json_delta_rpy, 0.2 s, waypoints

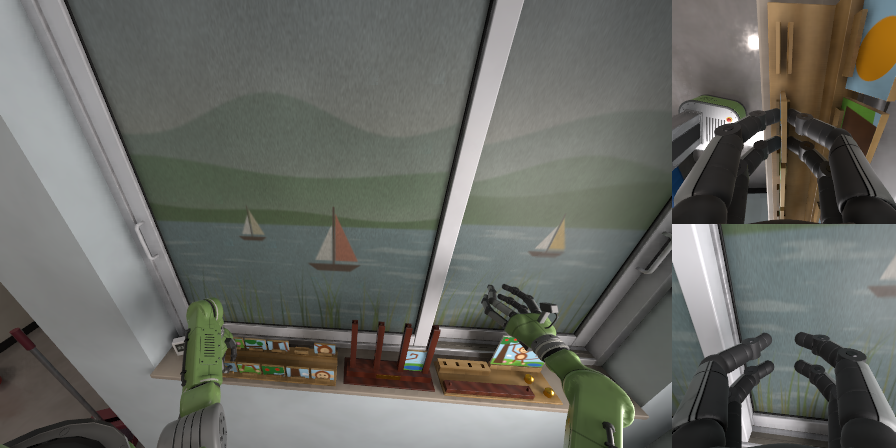R 701 -274 1263, 94 33 0, 33 -94 0, 25, tips 19 -21 146, 18 20 146, -18 20 146, -18 -20 147. L 464 521 949, 3 1 -100, 98 20 4, 1, tips 18 7 146, 18 -9 146, -18 -8 146, -18 9 146. Base. Camera 122 27 1720, 86 25 -45, 28 -96 0

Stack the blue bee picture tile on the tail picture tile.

{"right": {"position": {"x": 0.0, "y": 0.3, "z": 0.1}, "rotation": {"roll": 0.0, "pitch": -0.1, "yaw": 0.0}, "grip": 0.19, "thumb": {"thumb_x": 0.0, "thumb_y": -0.1, "thumb_z": 0.0}, "index": {"index_x": 0.0, "index_y": 0.1, "index_z": 0.0}, "middle": {"middle_x": 0.0, "middle_y": 0.1, "middle_z": -0.1}, "ring": {"ring_x": 0.0, "ring_y": -0.1, "ring_z": 0.0}}, "left": {"position": {"x": -0.8, "y": 0.1, "z": 10.0}, "grip": 0.00, "thumb": {"thumb_x": 0.0, "thumb_y": -22.2, "thumb_z": -12.8}, "index": {"index_x": 0.0, "index_y": 30.0, "index_z": -18.0}, "middle": {"middle_x": 0.0, "middle_y": 31.1, "middle_z": -19.3}, "ring": {"ring_x": 0.0, "ring_y": -30.2, "ring_z": -19.5}}, "base": {"forward": -0.1, "left": 0.0, "turn_left": 0.0}}
